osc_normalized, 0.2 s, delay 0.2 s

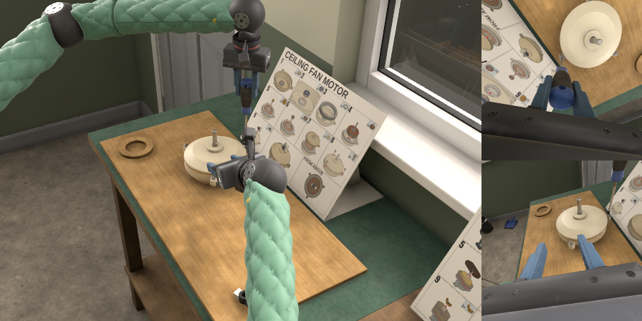R 736 -26 163, 2 91 -41, 100 -3 0, 52. L 896 141 227, 0 0 -100, -67 74 0, 32. Base. Camera 259 -941 936, 40 70 -60, 87 -50 0

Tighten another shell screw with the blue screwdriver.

[0.000, 0.000, 0.000, 0.000, 0.000, 0.000, 0.06, -0.008, 0.002, -0.001, -0.002, -0.002, 0.641, 0.58, 0.000, 0.000, 0.000]
